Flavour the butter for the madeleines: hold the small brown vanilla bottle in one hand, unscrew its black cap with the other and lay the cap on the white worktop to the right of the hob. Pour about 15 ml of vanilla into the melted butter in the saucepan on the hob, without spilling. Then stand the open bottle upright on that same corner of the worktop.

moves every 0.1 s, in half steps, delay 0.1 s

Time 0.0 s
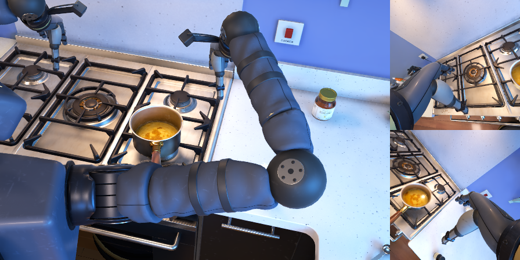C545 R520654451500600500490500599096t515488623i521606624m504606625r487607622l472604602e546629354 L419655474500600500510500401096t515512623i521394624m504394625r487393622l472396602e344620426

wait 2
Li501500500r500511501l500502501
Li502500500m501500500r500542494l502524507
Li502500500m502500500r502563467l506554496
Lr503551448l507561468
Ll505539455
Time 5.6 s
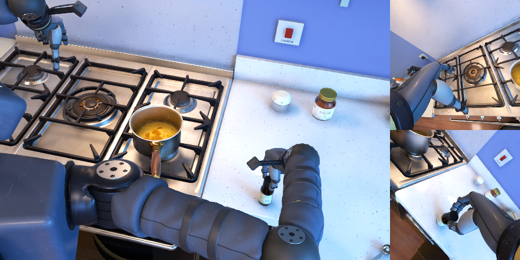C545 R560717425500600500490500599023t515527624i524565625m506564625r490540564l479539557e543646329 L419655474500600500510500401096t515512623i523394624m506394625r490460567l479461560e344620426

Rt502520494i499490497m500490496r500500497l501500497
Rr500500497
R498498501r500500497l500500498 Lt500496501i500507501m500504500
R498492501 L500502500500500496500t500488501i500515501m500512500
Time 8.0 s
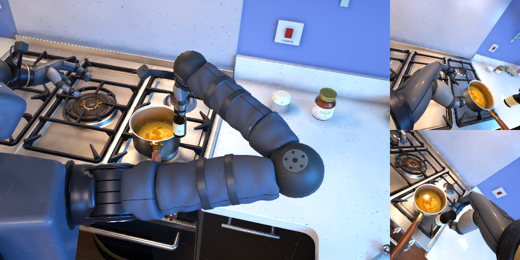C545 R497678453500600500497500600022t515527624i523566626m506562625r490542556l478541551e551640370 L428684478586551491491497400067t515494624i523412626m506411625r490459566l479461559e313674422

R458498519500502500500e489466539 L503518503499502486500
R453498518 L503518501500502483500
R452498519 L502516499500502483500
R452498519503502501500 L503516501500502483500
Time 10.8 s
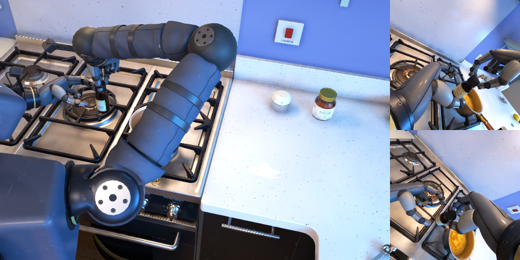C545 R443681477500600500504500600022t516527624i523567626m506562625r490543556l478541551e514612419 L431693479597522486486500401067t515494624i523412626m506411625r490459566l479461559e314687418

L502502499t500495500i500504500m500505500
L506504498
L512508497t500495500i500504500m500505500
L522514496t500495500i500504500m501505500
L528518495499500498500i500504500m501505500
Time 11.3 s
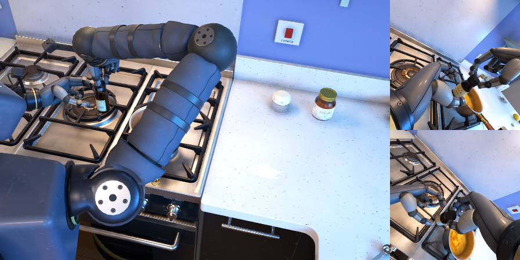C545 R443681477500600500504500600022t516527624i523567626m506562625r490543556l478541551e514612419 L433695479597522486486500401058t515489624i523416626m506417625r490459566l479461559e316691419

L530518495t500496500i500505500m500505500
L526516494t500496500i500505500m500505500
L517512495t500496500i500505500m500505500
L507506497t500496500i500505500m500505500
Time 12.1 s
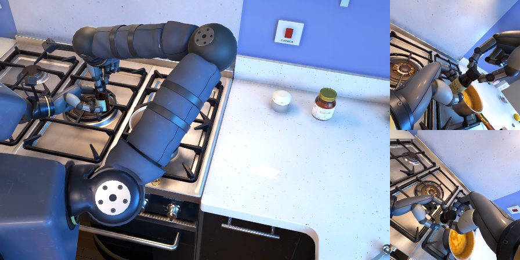C545 R443681477500600500504500600022t516527624i523567626m506562625r490543556l478541551e514612419 L440699477597521486486500401036t515480624i523428626m506429625r490459566l479461559e322697418

Lt500501500i500506500m500501500
Lt500497499i500502499m500502499
Lt500488498i500504499m500505498r500500498l500500499
Lt501480496i499507498m500508497r500500497l500500497
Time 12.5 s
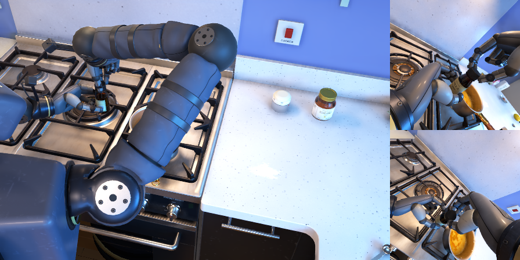C545 R443681477500600500504500600022t516527624i523567626m506562625r490543556l478541551e514612419 L440699477597521486486500401033t515479624i524431625m506431625r490459566l479461559e322697418

Lt501479495i499509498m499509497l501500497
Rt501519494m499496499 Lt501479495i499511497m499511496r500500497
Lr500500497l501499498
Lt502480495l500500498
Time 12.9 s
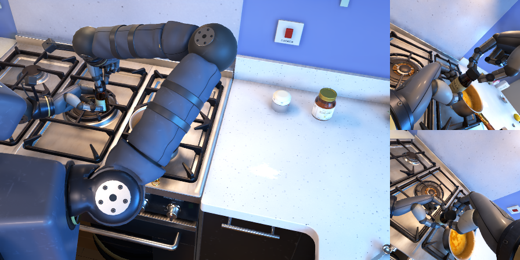C545 R443681477500600500504500600022t516528624i523567626m506562625r490543556l478541551e514612419 L440699477597521486486500401030t515478624i524432625m506432625r490460563l479461556e322697418

Rt501511497i499492498m500498499 Lr500500497l500500498
Rt501501500i500499500m501500500 Ll500500498
Rt501498500i500501500m501501500 Lm500510497r500500497l500499498
Rt500497500i500503500m500503500
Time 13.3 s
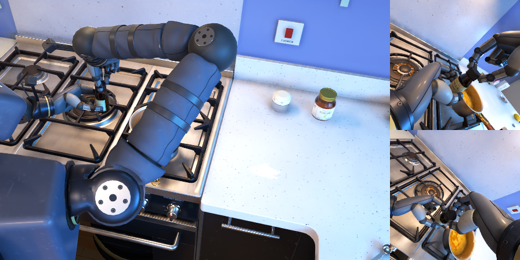C545 R443681477500600500504500600024t516526625i523568626m506563625r490543556l478541551e514612419 L440699477597521486486500401030t515478624i524432625m506432625r491460559l479460553e322697418

Rt500497500i500504500m500504500
Rt500494500i500506500m500509500r500499502l500499501 Lr499499498l500499499
Rt500494500i500506500m500510500l500499503
Rt499495500r500498506l501498506
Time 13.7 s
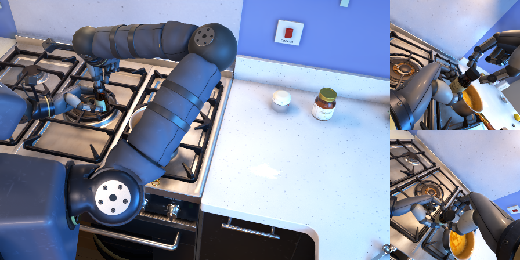C545 R443680477500600500504500600035t516521625i523573626m506569625r490542557l478541551e514612419 L440699477597521486486500401030t515478624i524432625m507432625r490459557l479459552e322697418

Rm500504500r500499504
Rl500500502 Lr500498499l500499499
Rr500500502l500500502
Ri500499500
Rr500500502
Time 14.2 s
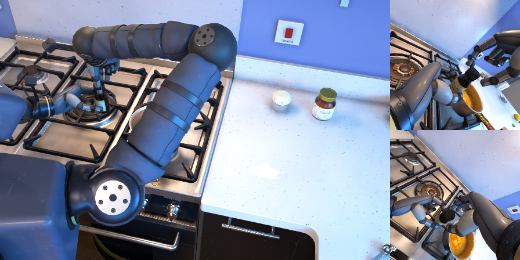C545 R443680477500600500504500600042t515518625i523576626m506575625r490541563l478539558e514612419 L440699477597521486486500401030t515478624i524432625m507432625r490457556l478458551e322697418

Rr500500502l500500502
R499502498r500500502
R497504499
R496506500r500499501l501500501 L500498500501500502500
R494508500
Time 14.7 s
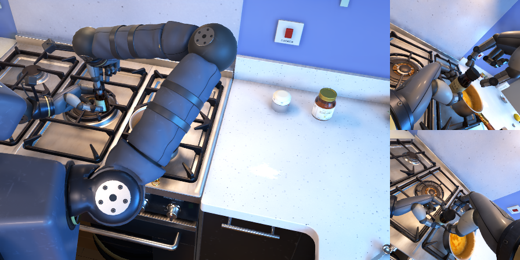C545 R442681477500600500504500600042t515518625i523575626m506575625r490541565l478539559e513612420 L440699477597521486486500401030t515478624i524432625m507432625r490457556l478458551e322697418

R496506500
hold
hold
Lt504479495
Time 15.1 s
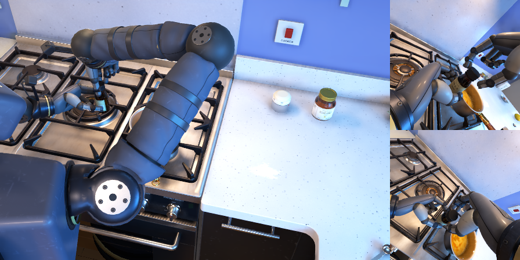C545 R442682477500600500504500600042t515518625i523575626m506575625r490540566l479539560e513612420 L440699477597522486486500401030t515478624i524432625m507432625r490457556l478458551e322697419

hold
Rt500506500i500493500m500495500 Lt504472491i498514496m499514495
L501498497500500504500t504469489i498516495m499515494
Ri500493500m500495500 L501498497500500506500t503468489m499516494
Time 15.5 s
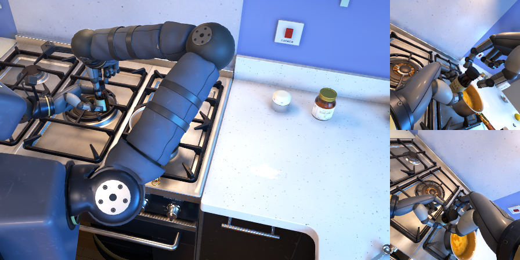C545 R442682477500600500504500600032t515523625i523569626m506571625r490540566l479539560e513612420 L440699477596524486486499401029t516477624i524432625m506432625r490457556l478458551e322697419

Rt500505500i500493500m500495500 Li498517495
Rt500505500i500498499m500495500 L500498500
Rt500505500m500495500
Rt500500499m500495500
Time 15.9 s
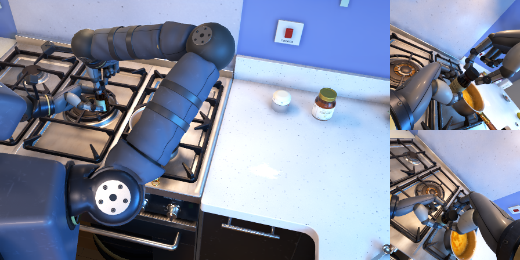C545 R442682477500600500504500600026t515526625i524568626m506565626r490540566l479539560e513612420 L440699477596525486486500401029t515477624i524433625m506432625r490457556l478458551e322696419

Rm500495500
Rt500506499i500497500m500498499
Rt502519496i499492498m500494497r500501498l500500498
R499500498500490500500t502522494i499491497m500493496r500500497 L501500497500504500500
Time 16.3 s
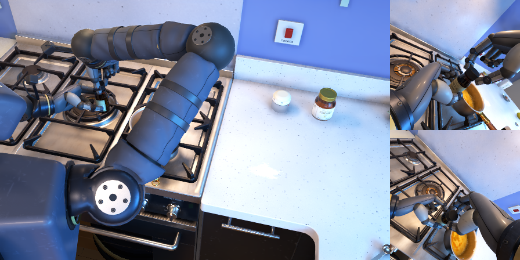C545 R442682477500600500503500600023t515528624i524567625m506564625r490540565l479539559e513612420 L440699477596525486486500401029t515477624i524433625m506432625r490457556l478458551e322696419

R499500498500472500500t502522494i499490497m500491496l501500497 L502500499500508500500
R500500500500460500500t501522493i498488497m500491496r500500497 L507498497500512500500e491422532
R503498501500454500500r500500497l501500497 L509498494500514500500
R501498502500454500500t499524492i498486496m500491496r500500497 L504498500500512500500
